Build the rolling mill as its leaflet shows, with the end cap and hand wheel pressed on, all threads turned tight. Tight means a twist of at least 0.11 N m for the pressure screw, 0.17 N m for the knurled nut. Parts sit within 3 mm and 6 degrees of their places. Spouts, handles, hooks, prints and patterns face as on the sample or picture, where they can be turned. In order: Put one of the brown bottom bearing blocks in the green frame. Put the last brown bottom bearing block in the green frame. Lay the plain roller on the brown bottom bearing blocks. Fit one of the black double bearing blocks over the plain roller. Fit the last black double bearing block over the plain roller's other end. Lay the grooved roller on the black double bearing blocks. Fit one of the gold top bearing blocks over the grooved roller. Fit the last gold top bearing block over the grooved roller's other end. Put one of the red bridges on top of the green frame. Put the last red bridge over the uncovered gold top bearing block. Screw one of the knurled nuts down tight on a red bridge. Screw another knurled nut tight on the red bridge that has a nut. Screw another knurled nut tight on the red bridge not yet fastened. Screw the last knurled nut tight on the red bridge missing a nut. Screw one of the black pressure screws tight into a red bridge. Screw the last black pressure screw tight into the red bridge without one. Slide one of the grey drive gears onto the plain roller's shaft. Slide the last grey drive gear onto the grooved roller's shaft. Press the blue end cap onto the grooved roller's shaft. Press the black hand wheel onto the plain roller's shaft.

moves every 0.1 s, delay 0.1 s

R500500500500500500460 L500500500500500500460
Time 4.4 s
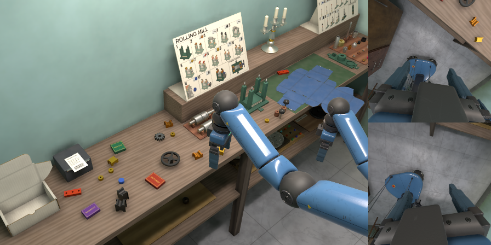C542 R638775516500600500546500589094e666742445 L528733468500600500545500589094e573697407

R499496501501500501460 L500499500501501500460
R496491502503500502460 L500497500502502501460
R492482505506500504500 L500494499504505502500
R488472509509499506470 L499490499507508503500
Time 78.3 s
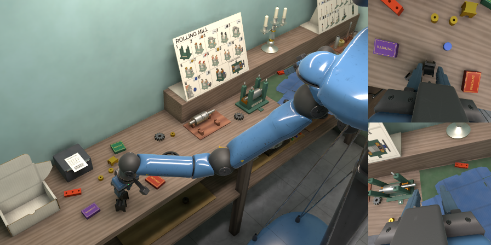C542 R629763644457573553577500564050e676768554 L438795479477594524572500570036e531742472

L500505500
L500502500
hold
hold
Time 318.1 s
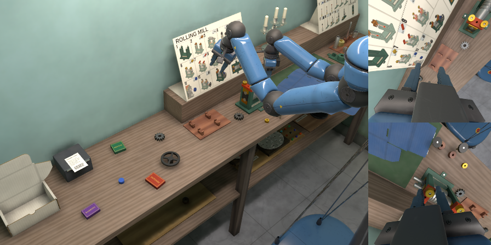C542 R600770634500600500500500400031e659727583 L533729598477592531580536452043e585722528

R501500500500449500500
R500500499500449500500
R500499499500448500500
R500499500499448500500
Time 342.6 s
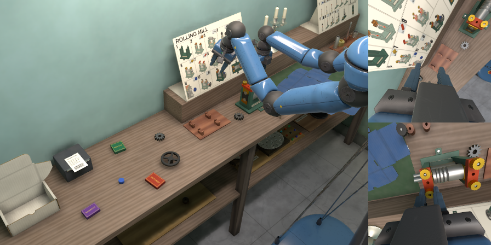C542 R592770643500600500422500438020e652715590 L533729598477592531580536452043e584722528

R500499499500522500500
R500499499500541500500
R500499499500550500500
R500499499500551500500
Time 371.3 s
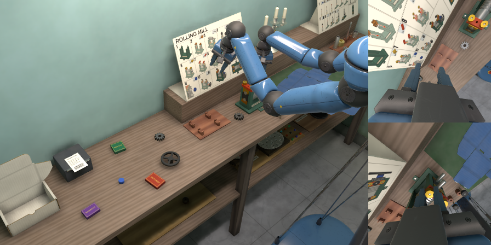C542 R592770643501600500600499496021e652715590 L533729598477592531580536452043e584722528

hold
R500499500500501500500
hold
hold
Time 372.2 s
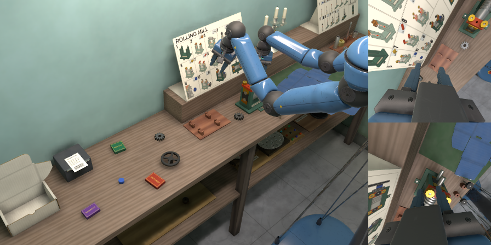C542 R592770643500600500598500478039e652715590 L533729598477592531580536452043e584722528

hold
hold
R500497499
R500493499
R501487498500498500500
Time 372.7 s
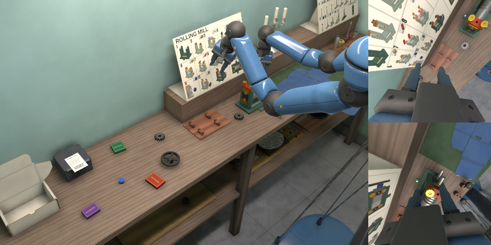C542 R592769642501600500598500478048e652715590 L533729598477592531580536452043e584722528

R503483496500496500500
R505484492500493500500
R507487489500489500500
R509493486500485500500
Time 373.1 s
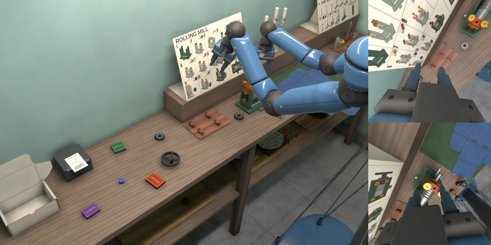C542 R593762640500600500599500487048e653717589 L533729598477592531580536452043e584722528

R510498483500482500500
R510500483501482501500
R509500484503483502500
R508500485504483504500
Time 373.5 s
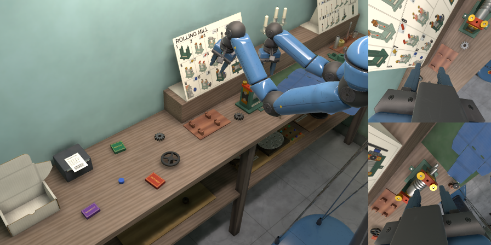C542 R598761633499600502599501513048e657725584 L533729598477592531580536452043e584722528

R508500485504483505500
R509500485505484504500
R509499485505484503500
R508499485505483503500
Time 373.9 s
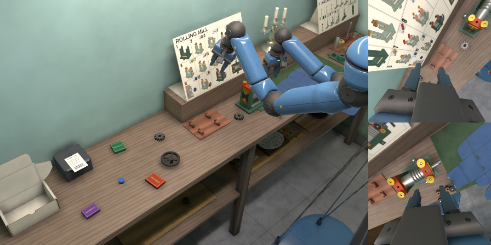C542 R601761626491599508592506538048e663734577 L533729598477592531580536452043e584722528

R508500484505482503500
R509501484505483502500
R509502484504483501500
R508504485503483499500
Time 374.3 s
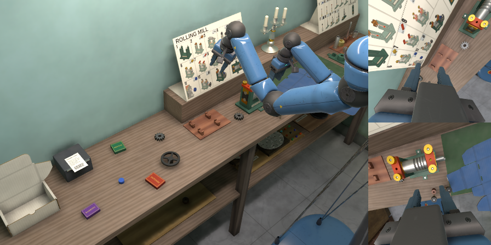C542 R605761619484598513578505562048e670740570 L533729598477592531580536452043e584722528

R508508487503483498500
R508512488502483496500
R507514489500482495500
R506515489500482495500
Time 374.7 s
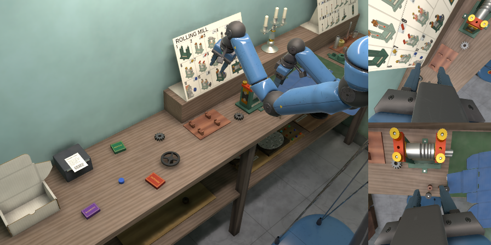C542 R609765614485598512559499581048e675744565 L533729598477592531580536452043e584722528

R507516489500483495500
R507516489499483495500
R507515490499483495500
R507515490499483495500
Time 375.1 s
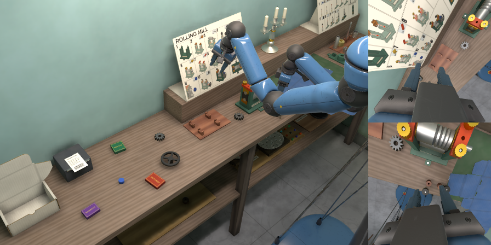C542 R611773609490599507535497594048e677746563 L533729598477592531580536452043e584722528

R507516489498482495500
R507515489498482495500
R507515490498483496500
R506514490498485496500
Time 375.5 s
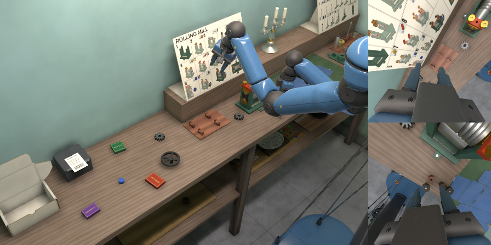C542 R615780604496600503508497600048e679747561 L533729598477592531580536452043e584722528

R506511492498487497500
R504508494499490498500
R502505496499494498500
R501502498
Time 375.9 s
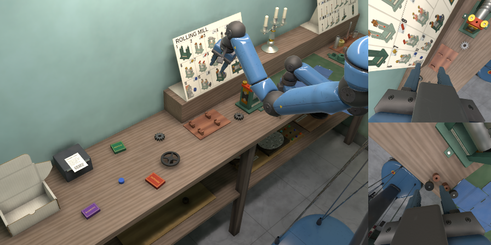C542 R617784601500600500489500599048e681748559 L533729598477592531580536452043e584722528

R501500500500499500500
hold
hold
R500503500500501500500
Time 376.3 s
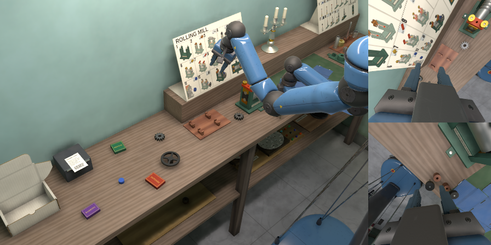C542 R617785601500600500488500599048e681748559 L533729598477592531580536452043e584722528

R500507500
R500513500
R500518500
R500518500500501500500
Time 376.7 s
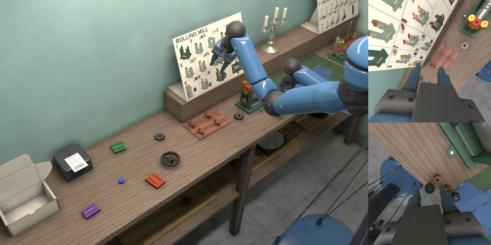C542 R617789601501600500488500599048e682748559 L533729598477592531580536452043e584722528

R500514500
R500509500
R500505500
R500502500
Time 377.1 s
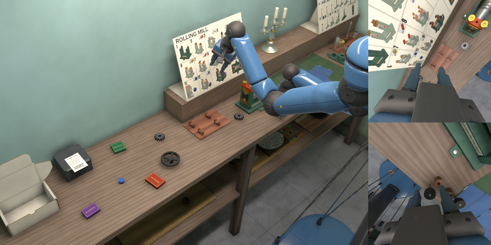C542 R617795601501600500489500599048e683748558 L533729598477592531580536452043e584722528

hold
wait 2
R500500500500500500460
R500500500500500500460
R500499500500500500460
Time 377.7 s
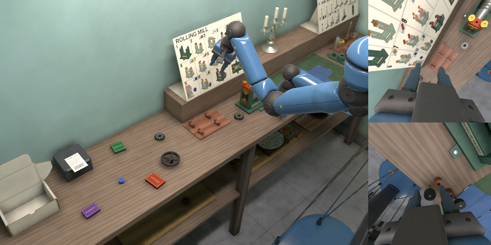C542 R617795601501600500489500599045e683748558 L533729598477592531580536452043e584722528

R500499499500500500462
hold
hold
R500498500
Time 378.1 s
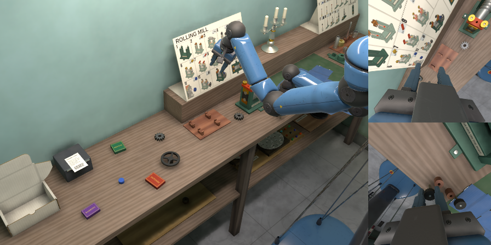C542 R617795601501600500489500599026e683748558 L533729598477592531580536452043e584722528

R500494500
R500487500
R500480500501500501500
R498473501502498503500
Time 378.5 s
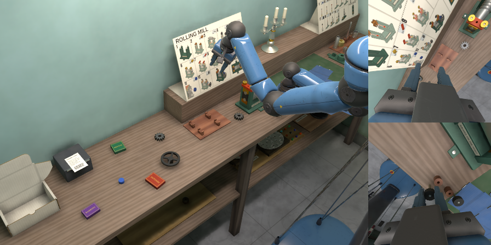C542 R617791601500600500489500599025e682748558 L533729598477592531580536452043e584722528

R495467503503496505500
R490463505505494507500
R486461507507491508500
R482460509508488509500
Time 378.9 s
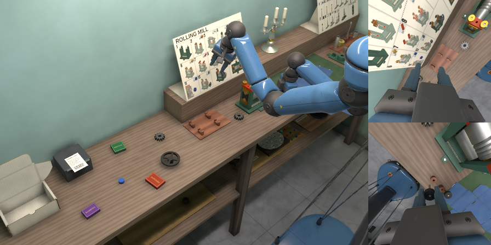C542 R613776603491599506482492598025e681748559 L533729598477592531580536452043e584722528

R480459510509486509500
R478460511509486508500
R477462512509486506500
R475468513507485503500
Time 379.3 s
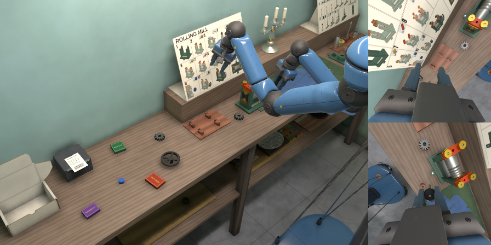C542 R604758607476596516464476590025e676745561 L533729598477592531580536452043e584722528

R471477514504485499500
R468488515501486495500
R468498515498487491500
R471505514496488488500
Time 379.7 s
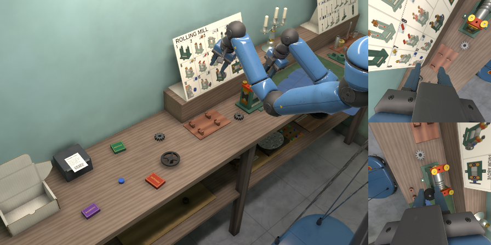C542 R591750614477596514444475579025e664738569 L533729598477592531580536452043e585722528

R475508512494490487500
R479509510494491487500
R481508509495492489500
R484507507496493493500
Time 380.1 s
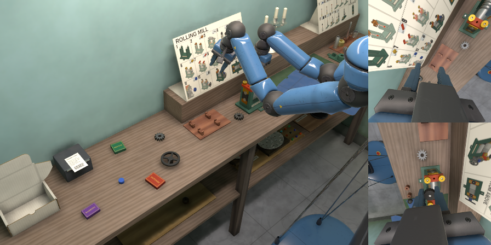C542 R580754619495600503429494570025e649723577 L533729598477592531580536452043e584722528

R489506505498495497500
R493504503499497499500
hold
hold
